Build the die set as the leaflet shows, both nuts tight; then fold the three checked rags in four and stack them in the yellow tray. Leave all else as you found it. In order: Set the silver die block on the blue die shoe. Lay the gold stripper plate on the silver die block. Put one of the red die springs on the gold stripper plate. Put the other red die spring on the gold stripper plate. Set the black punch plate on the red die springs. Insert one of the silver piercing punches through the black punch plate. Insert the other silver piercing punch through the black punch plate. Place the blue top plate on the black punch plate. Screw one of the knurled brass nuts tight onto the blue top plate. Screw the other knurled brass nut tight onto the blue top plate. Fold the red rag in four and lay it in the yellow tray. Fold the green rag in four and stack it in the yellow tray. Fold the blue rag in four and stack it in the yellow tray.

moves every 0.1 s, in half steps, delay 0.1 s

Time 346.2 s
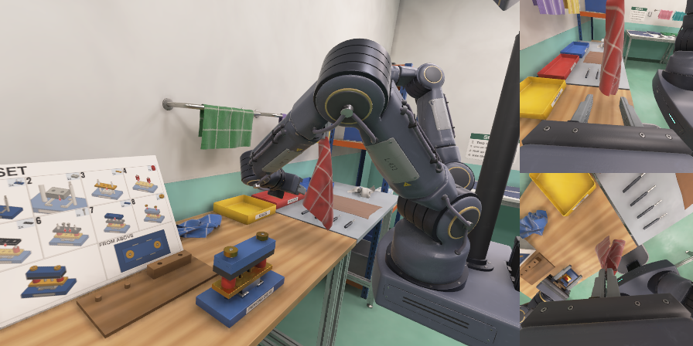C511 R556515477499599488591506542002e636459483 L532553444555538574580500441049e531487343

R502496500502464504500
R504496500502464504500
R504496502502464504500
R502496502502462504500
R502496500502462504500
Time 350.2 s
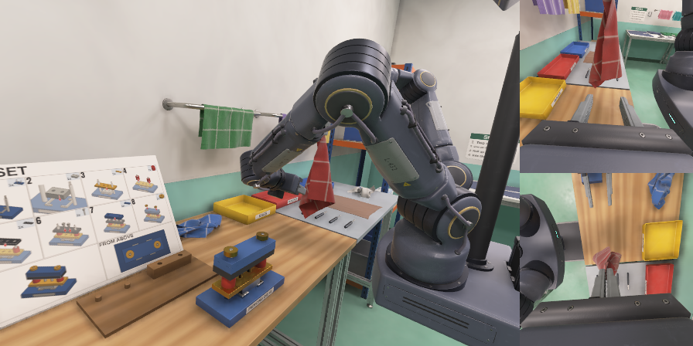C511 R556511478495600493420500560002e636463491 L533553444555538574580500441049e531487343

hold
hold
hold
hold
hold
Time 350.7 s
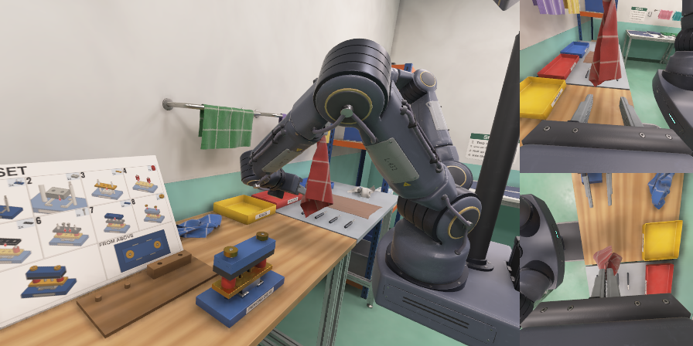C511 R556511478495600493420500560002e636463491 L533553444555538574580500441049e531487343

R502498498500492502500 L504500502502500500500
R500498498500486502500 L506500504
R500498498500480500500 L510502506
R498498500500476500500 L512502509500500498497
R498496500500474500500 L511502511
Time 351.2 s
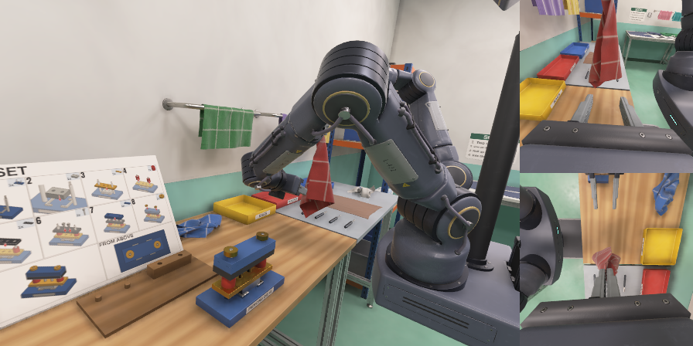C511 R555511478496600492411500546002e635463492 L534553446555536575580500441049e531488343

R498496498500470500500 L511504513502498500500
R496496496500468500500 L511504513502498500500
R496496498500470500500 L511504511
R498496500502470500500 L511504513502500498500
R498496498502470500500 L511504513502500498497
